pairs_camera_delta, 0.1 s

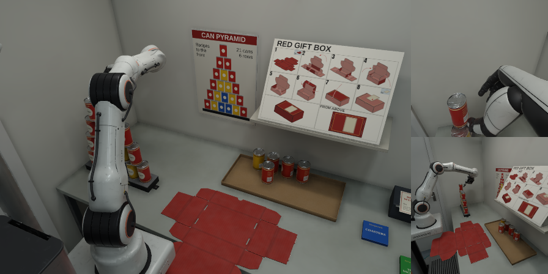R -431 -175 1365, -53 80 27, -59 -58 57, 41, tips 21 23 177, 21 110 178, 9 61 105, -14 57 94, -30 55 85. Base. Camera 1011, -6 -81 -58

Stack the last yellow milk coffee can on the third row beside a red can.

position x=+46 y=-9 z=+43 rotation rx=+3.6 ry=+12.8 rz=+5.0 grip=+1 thumb thumb_x=+0 thumb_y=+0 thumb_z=+0 index index_x=+0 index_y=+0 index_z=+0 ring ring_x=+0 ring_y=+0 ring_z=+0 little little_x=+0 little_y=+0 little_z=+0 | base forward=+0 left=+0 turn_left=+0.0
